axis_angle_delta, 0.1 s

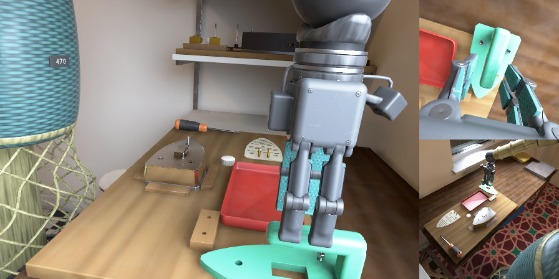R 812 -290 109, 0 0 -100, 16 -99 0, 48. Camera 798 -593 280, -29 90 -31, 94 32 5

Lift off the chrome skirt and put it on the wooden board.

position: -1.3 1.0 3.4; rotation: 0.01 0.00 -1.00 4.5
